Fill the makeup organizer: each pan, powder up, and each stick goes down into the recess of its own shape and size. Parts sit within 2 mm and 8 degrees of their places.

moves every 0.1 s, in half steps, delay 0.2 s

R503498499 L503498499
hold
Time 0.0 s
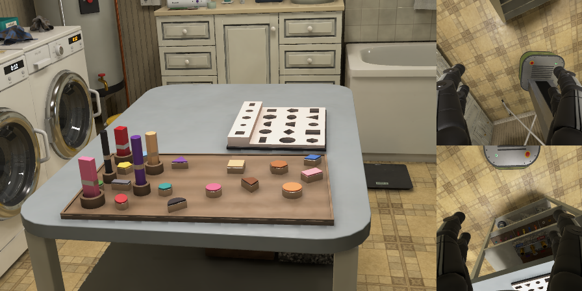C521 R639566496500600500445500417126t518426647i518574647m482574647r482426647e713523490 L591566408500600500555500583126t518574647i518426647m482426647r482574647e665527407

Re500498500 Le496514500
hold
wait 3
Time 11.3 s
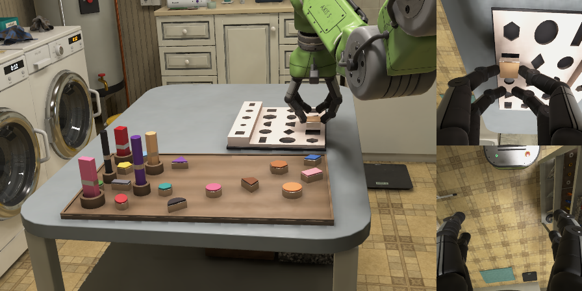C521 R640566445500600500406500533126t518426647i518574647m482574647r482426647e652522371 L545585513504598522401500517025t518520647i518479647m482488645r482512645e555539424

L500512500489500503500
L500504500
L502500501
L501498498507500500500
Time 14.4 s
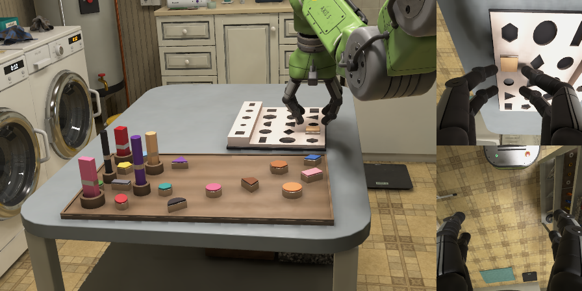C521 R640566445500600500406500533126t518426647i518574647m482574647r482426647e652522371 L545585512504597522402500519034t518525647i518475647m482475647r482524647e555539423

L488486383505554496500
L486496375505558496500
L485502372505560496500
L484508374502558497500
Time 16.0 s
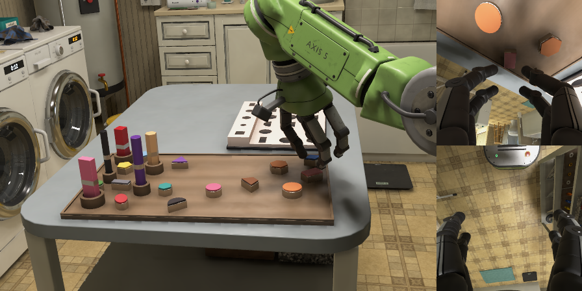C521 R640566445500600500406500533126t518426647i518574647m482574647r482426647e652522371 L539583458528595516452500588034t518525647i518475647m482475647r482524647e564543387

L501514498t500499500i500502500m500502500r500498500
L501512498t500496499i500506498m500505499r500494499
L501512498t500501501i500499501m500500501r500501501
L501512498i500497501
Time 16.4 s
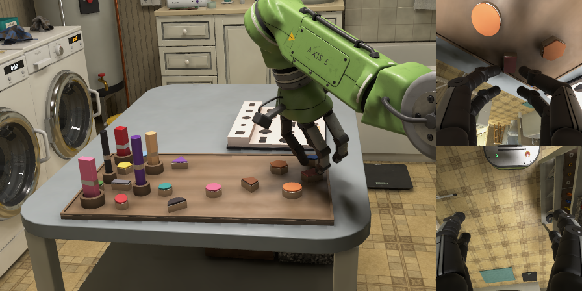C521 R640566445500600500406500533126t518426647i518574647m482574647r482426647e652522371 L539586458529595516452500588026t518521646i518480646m482478646r482521646e564544387

L499508497r500504501
L499504497t500501500
hold
L501500498
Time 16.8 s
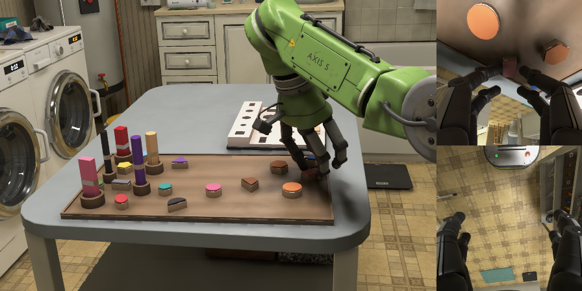C521 R640566445500600500406500533126t518426647i518574647m482574647r482426647e652522371 L539589458528595516452500588027t518522647i518479647m482479647r482521647e564545386

hold
hold
Lt500494500i500505500m500505500r500494500
Lt500489500r500489500
Lt500495500i500505500m500505500r500495500
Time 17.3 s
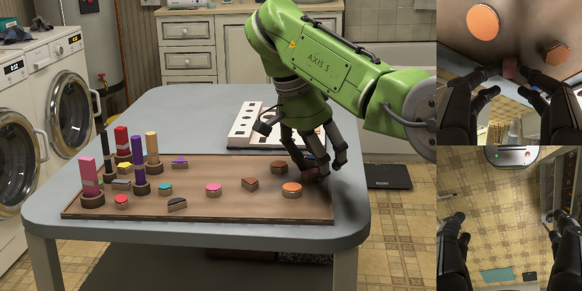C521 R640566445500600500406500533126t518426647i518574647m482574647r482426647e652522371 L539590458528595516452500588028t518522647i518478647m482479647r482522647e564545386

Lt500495500i500506500m500505500r500494500
Lt500500499i500501500m500505500
Lt500495498i500505498m500503498r500496498
Lt500493497i500509496m500506497r500493497
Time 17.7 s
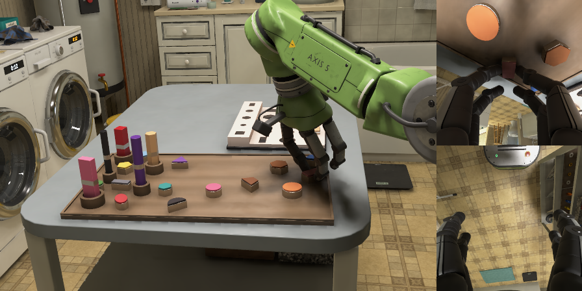C521 R640566445500600500406500533126t518426647i518574647m482574647r482426647e652522371 L539590458528595516452500588017t518515647i518482648m482485647r482514647e564545386

hold
L502488501500498500500
L501470505
L505458526500492500500
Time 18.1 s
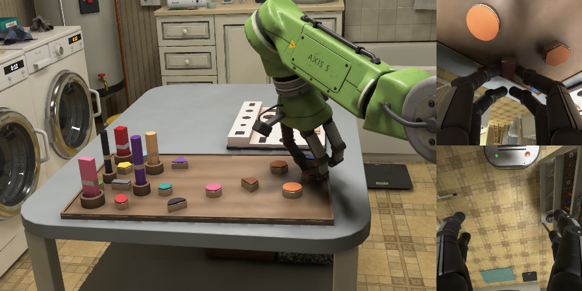C521 R640566445500600500406500533126t518426647i518574647m482574647r482426647e652522371 L539590458528595516452500588016t518515647i518483647m482490644r482508644e564545386

L509454559500482500500
L514462590500474500500
L517474612501468498500
L519486623501464498500
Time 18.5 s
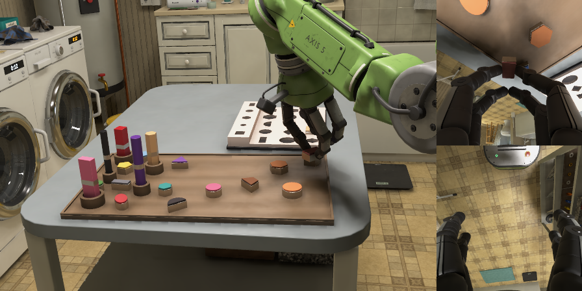C521 R640566444500600500406500533126t518426647i518574647m482574647r482426647e652522371 L540581467527595518444500583016t518515647i518483647m482491644r482506644e562543390

L519492628502462501500
L519494628502462501500
L520496626503462499500
L520496626503462499500
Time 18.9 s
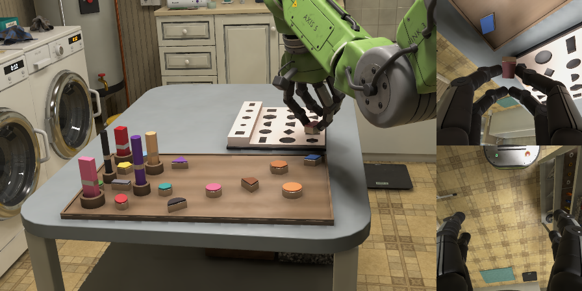C521 R640566445500600500406500533126t518426647i518574647m482574647r482426647e652522371 L544579493522595523425501566016t518515647i518483647m482491644r482506644e555541406

L520498626503462502500
L518500625503462502500
L519504623503462502500
L516508614503464502500
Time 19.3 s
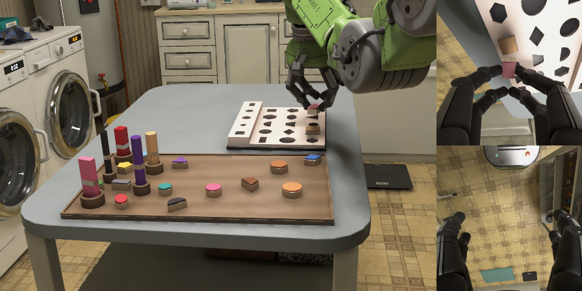C521 R640566445500600500406500533126t518426647i518574647m482574647r482426647e652522371 L548579520515595528410501544016t518515647i518483647m482491644r482506644e553537426

L514512597503470502500
L511516572503476499500
L506518548503484499500
L503514523503492502500
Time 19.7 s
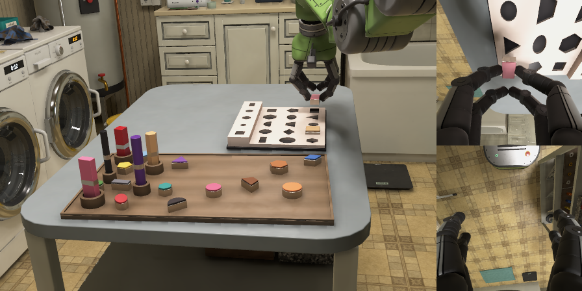C521 R640566445500600500406500533126t518426647i518574647m482574647r482426647e652522371 L551582543508595531403501523016t518515647i518483647m482491644r482506644e555528445

L500506507503496502500
hold
L499498497
hold
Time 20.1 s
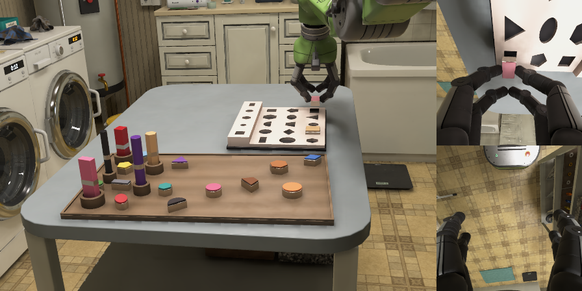C521 R640566445500600500406500533126t518426647i518574647m482574647r482426647e652522371 L551584548506595532401500517016t518515647i518483647m482491644r482506644e555524450

hold
L499512502486500503500
L499522502474502505500
L501516503479502504500
